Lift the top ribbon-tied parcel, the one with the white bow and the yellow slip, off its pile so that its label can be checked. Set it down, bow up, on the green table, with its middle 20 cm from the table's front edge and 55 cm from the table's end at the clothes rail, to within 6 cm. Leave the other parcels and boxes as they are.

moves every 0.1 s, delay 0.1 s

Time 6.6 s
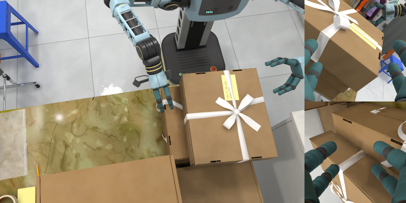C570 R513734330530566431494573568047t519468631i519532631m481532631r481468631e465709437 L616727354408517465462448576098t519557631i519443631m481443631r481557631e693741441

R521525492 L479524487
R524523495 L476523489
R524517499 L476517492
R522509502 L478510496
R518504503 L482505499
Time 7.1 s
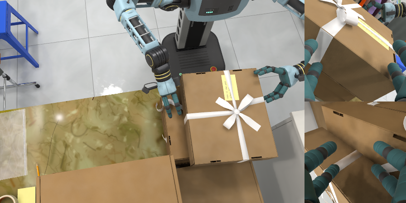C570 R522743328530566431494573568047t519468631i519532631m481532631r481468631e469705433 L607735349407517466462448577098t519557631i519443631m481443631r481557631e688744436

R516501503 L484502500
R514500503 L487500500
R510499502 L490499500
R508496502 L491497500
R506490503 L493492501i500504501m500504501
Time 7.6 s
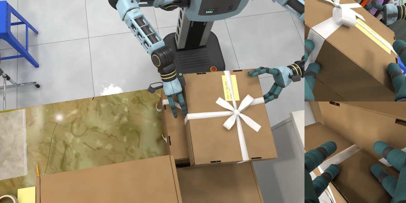C570 R526743328529566431494573568047t519468631i519532631m481531631r481468631e471703432 L604735349408518464460449576103t519557631i519438630m481438630r481557631e688744435

R505483503 L493486502i500506502m500506502
R504477504 L493479504i500509502m500509502
R504474505 L493475506i500511503m500511503
R504476505 L494477506i500513504m500513504
R504481504 L494481505i500515504m500514504
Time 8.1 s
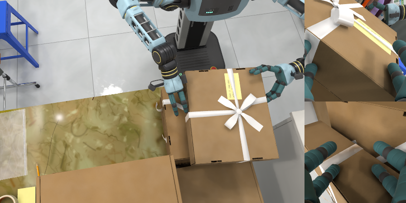C570 R526737329529567432494573569047t519468631i519532631m481532631r481469631e471702433 L603729349409519463459449575106t519557631i519435629m481436629r481557631e687741435

R504487503 L494488503i500516504m500515504
Li500516504m500516504
Rm500499501 Li500517504m500516504
Li500517504m500516504
Rm500498501r500499501 L493498503i500517504m500516504r500499500
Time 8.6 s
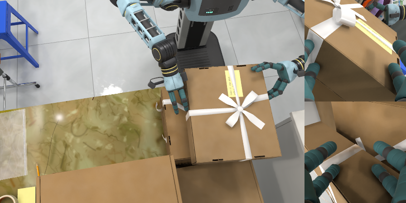C570 R526733329529567432494573569047t519468631i519532631m481532631r481469631e472701433 L604726349409519463459448575101t519557631i519440630m481440630r481558631e687739435

R505497503499499499500 Li500517504m500516504
Rm500498500 Lm500516503
Li500516503r500498500
Rr500498500e502499499 Le496494496
Le497483498
Rm500498499 Le497474499
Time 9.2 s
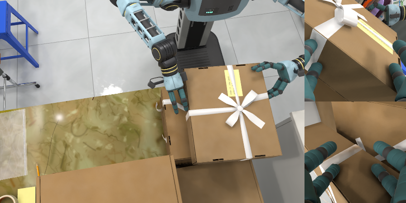C570 R526733329529567431494573568047t519468631i519532631m481532632r481469632e471701434 L604726349409519463459448575099t519557631i519442631m481442631r481559631e688736435

Lr500497501e496471500
Lr500496501e494471499
R506498502r500498499 Li500515502m500514503e493471500
Le491471499
R501497507e496504501 L487498507i500515502
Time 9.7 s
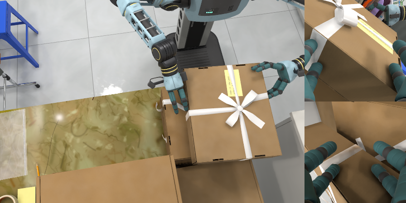C570 R526733329529567431494573568047t519468631i519532631m481532631r481469631e472701433 L604726349409519463459448575098t519557631i519443631m481443631r481559631e688723438

R493496514r500498500e488510508 L479498514r500496501
R480495525 L467497525r500495501
R468494535m500498500 L456496536
R458494543 L446495543e497489502
R451495546 L439495547
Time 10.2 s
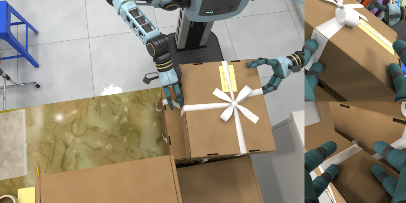C570 R517732336529566431494573568047t519468631i519532631m481532631r481468631e462710442 L596725357409519463459448575097t519557631i519444631m481443631r481558631e688717442

R446496542 L433496544i500513502m500513502
R443497536r500499501 L429497538m500512502
R440499526e496589489 L425498529
R438501517e505567486 L422499521i500512502m500511502
R435502511e506541493 L420499515499503502500
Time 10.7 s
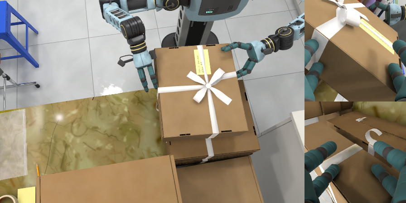C570 R492731351530565430494574567047t519468631i519532631m481532631r481468631e455746443 L571724371409519463458448575097t519557631i519444631m481443631r481558631e680709438

R433501507501499499500e504521497 L418499511i500512503r500496502
R432501505 L418500508
R432501503 L418500506i500512503
R432501503 L418500506m500512503
R432500503 L418499506499503502500
